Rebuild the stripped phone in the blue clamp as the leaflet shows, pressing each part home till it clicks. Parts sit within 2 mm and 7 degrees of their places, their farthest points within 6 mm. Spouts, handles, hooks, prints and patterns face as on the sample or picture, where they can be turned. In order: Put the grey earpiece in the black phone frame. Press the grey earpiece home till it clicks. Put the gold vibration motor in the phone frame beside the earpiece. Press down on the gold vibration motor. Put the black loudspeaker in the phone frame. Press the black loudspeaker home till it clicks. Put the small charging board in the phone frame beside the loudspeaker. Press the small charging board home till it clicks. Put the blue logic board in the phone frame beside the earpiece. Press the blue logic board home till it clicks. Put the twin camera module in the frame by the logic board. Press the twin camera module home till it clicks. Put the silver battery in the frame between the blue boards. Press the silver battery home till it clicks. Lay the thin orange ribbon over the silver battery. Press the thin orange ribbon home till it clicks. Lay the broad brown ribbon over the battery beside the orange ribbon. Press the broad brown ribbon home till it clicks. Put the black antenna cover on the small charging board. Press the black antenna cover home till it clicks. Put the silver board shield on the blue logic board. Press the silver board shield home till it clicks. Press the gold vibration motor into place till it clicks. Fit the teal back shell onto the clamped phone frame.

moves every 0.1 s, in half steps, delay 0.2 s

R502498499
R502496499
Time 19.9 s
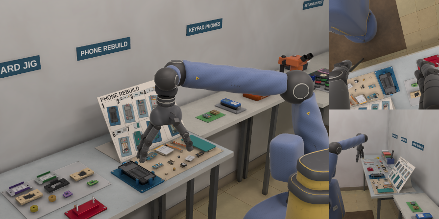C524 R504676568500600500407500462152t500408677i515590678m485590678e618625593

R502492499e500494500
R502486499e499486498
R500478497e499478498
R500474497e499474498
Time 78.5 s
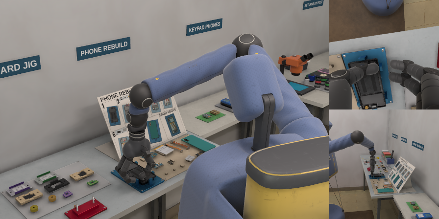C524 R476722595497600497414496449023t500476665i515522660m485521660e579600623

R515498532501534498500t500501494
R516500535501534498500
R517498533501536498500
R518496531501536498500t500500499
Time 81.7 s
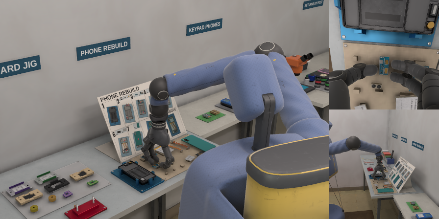C524 R497730633500600500430500571027t500474658i515524660m485524660e600610631

Rt500503500i500495500m500495500
Rt500503500i500495500m500495500
Rt500503500i500495500m500495500
Rt500499500i500499500m500499500
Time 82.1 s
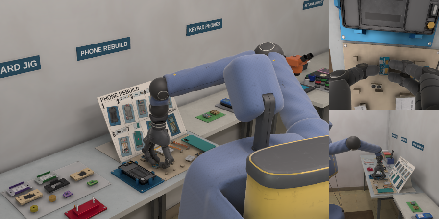C524 R497730633500600500430500571016t500479659i515518660m485518660e600610631

Rt500501499i500498499m500499499
Rt500502498i500498498m500498498
hold
Rt500504498i500497499m500497499
hold
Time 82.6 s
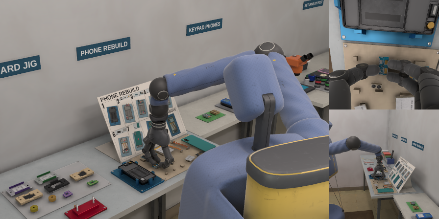C524 R497730633500600500430500571015t500479659i515516661m485516660e600610631

hold
R499484497
R498468495e497480492
R493450475
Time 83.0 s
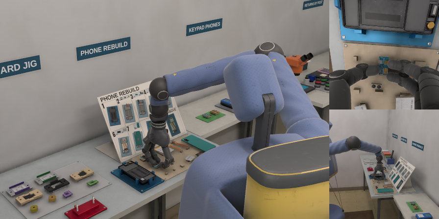C524 R497730633500600500430500571014t500479659i515516661m485516660e600610631

R487444452
R480462423501502498500
R473486403e463492491
R471502402e457500493
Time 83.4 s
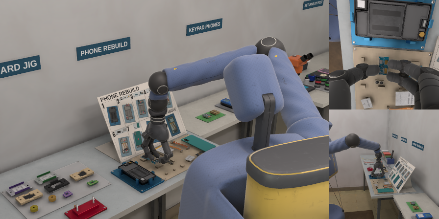C524 R495721628499600500430500571014t500479659i515516661m485516660e600604629

R475508412498500499500e462508498
R485518442e473516502
R493522474e487518505
R497514490
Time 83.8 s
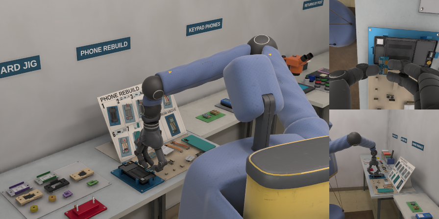C524 R489721606500600500431500572014t500479659i515516661m485516660e590603627

hold
hold
hold
R499500497
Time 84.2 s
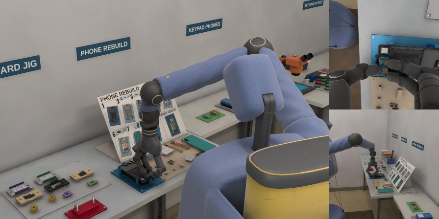C524 R489723605500600500431500572014t500479659i515516661m485516660e589604628

R499504497
R499506497
R499504497t500503499i500498499m500498499
Rt500501500i500499500m500499500
Rt500499500i500501500m500501500
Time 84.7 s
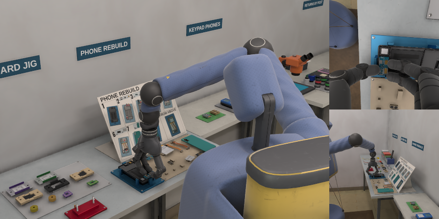C524 R489725605500600500431501572014t500479659i515516661m485516660e589605628

Rt500497500i500502500m500502500
Rt500496500i500504500m500504500
Rt500495500i500505500m500505500
Rt500496500
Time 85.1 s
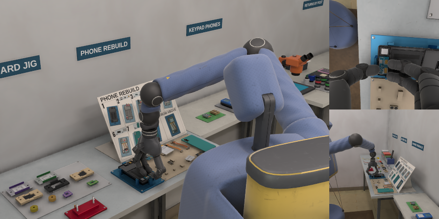C524 R489725605500600500431501572016t500479659i515517661m485517661e589605628

Rt500497500
Rt500499500i500503500m500502500
Rt500501500i500502500
hold
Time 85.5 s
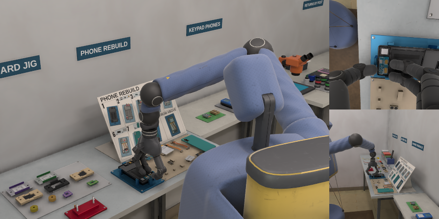C524 R489725605500600500431500572026t500474659i515523661m485522661e589605628

hold
R502490496
R504486491t500501500
R511490479
R515500467500502500500i500500499
R512510477i500499499
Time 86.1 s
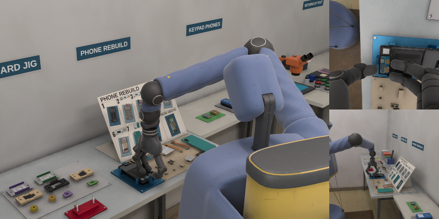C524 R490723603500600500431500572026t500475659i515523661m485523661e590604628

R504516491
R499518497
R499522497
R502526496i500501502
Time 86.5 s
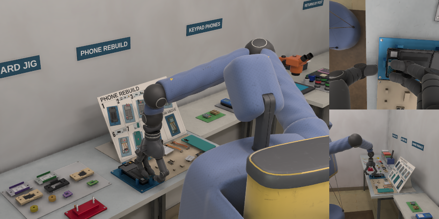C524 R491725600500600500431500573024t500475659i515522658m485522658e591606629

R502526494e496516505
R503526493i500503504m500503504e494514504
Ri500503506m500503506
Ri500504507m500504507
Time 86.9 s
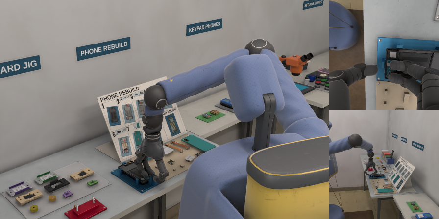C524 R491726600499600501431499573023t500475659i515521656m485521656e591606629

hold
R503522493i500505508m500505508
R503514493
R504500495i500506508m500506508
R501478507497498497500i500506507m500506507
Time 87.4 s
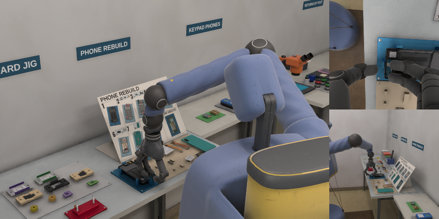C524 R491726600498600501431498573022t500476659i515520657m485521657e591606629

R499460528499496497500t500497500i500510505m500510505
R497466559499494497500t500493500i500509499m500510500e517480496
R495484587498492499500i500504496m500504496e515492500
R496496600500490500500i500501495m500501495e512504503
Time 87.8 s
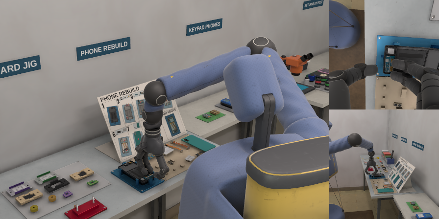C524 R491721603500600500430500572029t500475659i515527665m485527665e592603628

R495498604502488501500i500499497e507506503
R493496601502488501500e501506503
R493496601502490501500e495506502
R495498602503490499500m500499500e488506502
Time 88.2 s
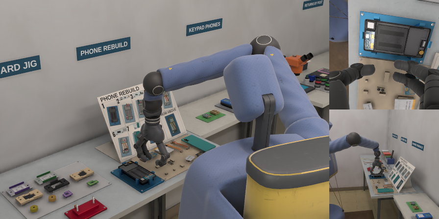C524 R491720627500600499424501565039t500469659i515530660m485531660e595603628

R495502597503490499500e484510502
R495516580502492501500e483518504
R497532561502494501500
R498536532
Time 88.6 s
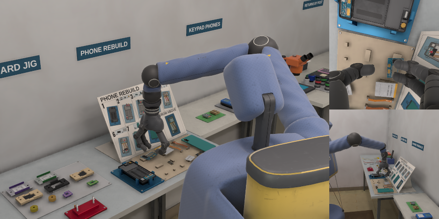C524 R490720646500600499420501560039t500468659i515530660m485530660e593603628

R499528508
R499514497
hold
hold
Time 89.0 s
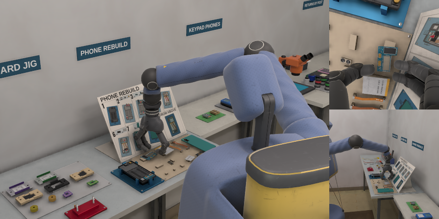C524 R490727656500600499418501558039t500468659i515530660m485530660e591608629

hold
R499502497
R499506497502500501500
R498510499
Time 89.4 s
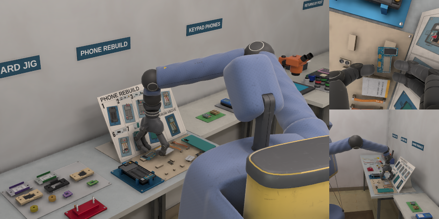C524 R490727655500600499418500558039t500468659i515530660m485530660e591609630

R499508497
R499504497m500501500
hold
Rt500504500i500495500m500496500
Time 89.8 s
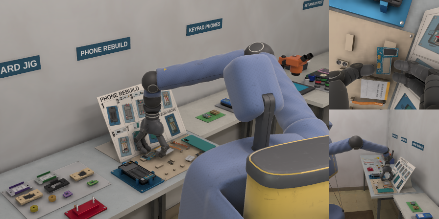C524 R489730655500600500418500558039t500468659i515530660m485529660e591610630

Rt500505500m500495500
Rt500505500i500495500m500495500
Rt500503500i500495500m500495500
Rt500502500i500495500m500495500
